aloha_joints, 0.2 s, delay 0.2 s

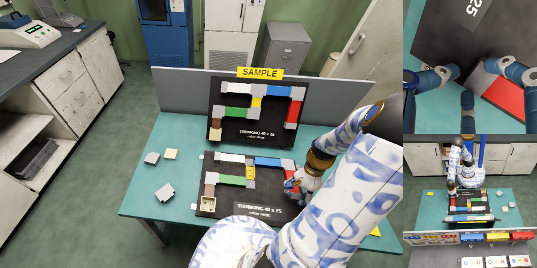R joints 33 26 6 125 -14 42 -16, 330 -175 914, -23 -1 -97, 97 -1 -23, 36, tips 0 -22 144, 27 12 146, -25 11 146. Torso joints 577. Base. Camera 18 161 1598, 65 8 -76, 12 -99 0
[0.574, 0.455, 0.103, 2.179, -0.246, 0.725, -0.271, 0.26, 0.000, -0.022, 0.144, 0.027, 0.012, 0.146, -0.025, 0.011, 0.146, 0.577, 0.000, 0.000, 0.000]

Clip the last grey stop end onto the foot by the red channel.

[0.572, 0.454, 0.102, 2.178, -0.247, 0.726, -0.269, 0.29, 0.000, -0.033, 0.146, 0.027, 0.015, 0.146, -0.027, 0.016, 0.146, 0.577, 0.000, 0.000, 0.000]
